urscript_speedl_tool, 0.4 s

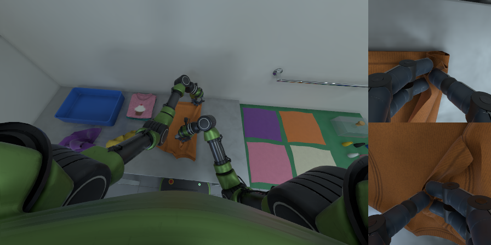R -13 729 272, -23 97 2, 96 22 14, 0, tips 0 -8 145, 12 4 147, -12 5 147. L 103 753 558, 21 98 6, 97 -20 -11, 0, tips 0 7 146, 12 -5 147, -12 -7 146. Base. Head 5 62. Camera 784, 0 88 47, 100 0 0

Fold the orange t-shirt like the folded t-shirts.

speedl(in_tool([-0.026, 0.111, -0.115, -0.15, -0.03, 0.44]), a=5) # right
rq_move(254) # right
set_thumb([0.000, 0.000, 0.000]) # right
set_index([0.000, 0.000, 0.000]) # right
set_middle([0.000, 0.000, 0.000]) # right
speedl(in_tool([0.002, 0.036, -0.005, 0.07, 0.01, 0.01]), a=5) # left
rq_move(254) # left
set_thumb([0.000, 0.000, 0.000]) # left
set_index([0.000, 0.000, 0.000]) # left
set_middle([0.000, 0.000, 0.000]) # left
set_base([0.000, 0.000, 0.000])
set_head([0.00, 0.00])
